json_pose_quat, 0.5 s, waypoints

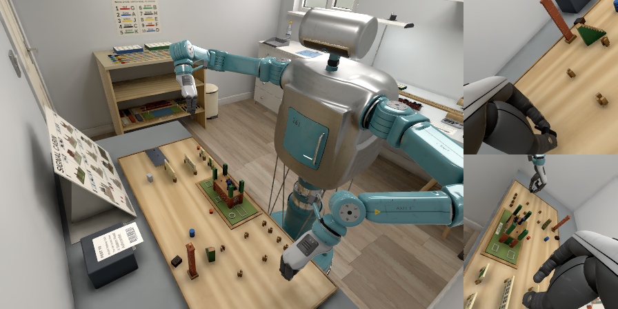R 484 -255 233, 0 0 -100, 34 94 0, 7, tips 16 31 125, 16 63 125, 6 44 74. L 512 348 66, 0 0 -100, -100 0 0, 0, tips 15 -35 124, 16 -58 125, 6 -44 65. Base. Camera 844 542 680, -46 -66 -59, -84 54 4
{"right": {"position": [0.484, -0.255, 0.233], "rotation": [0.001, 0.171, 0.985, 0.000], "gripper": 0.007, "thumb": [0.016, 0.031, 0.125], "index": [0.016, 0.063, 0.125], "middle": [0.006, 0.044, 0.074]}, "left": {"position": [0.512, 0.348, 0.066], "rotation": [0.001, -0.708, 0.706, -0.002], "gripper": 0.000, "thumb": [0.015, -0.035, 0.124], "index": [0.016, -0.058, 0.125], "middle": [0.006, -0.044, 0.065]}, "base": [0.000, 0.000, 0.000]}

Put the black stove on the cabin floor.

{"right": {"position": [0.485, -0.255, 0.233], "thumb": [0.015, 0.031, 0.124], "index": [0.016, 0.064, 0.125]}, "left": {"position": [0.506, 0.236, 0.115], "rotation": [0.000, -0.707, 0.707, -0.001], "thumb": [0.016, -0.046, 0.121], "index": [0.018, -0.047, 0.122], "middle": [0.006, -0.045, 0.062]}}
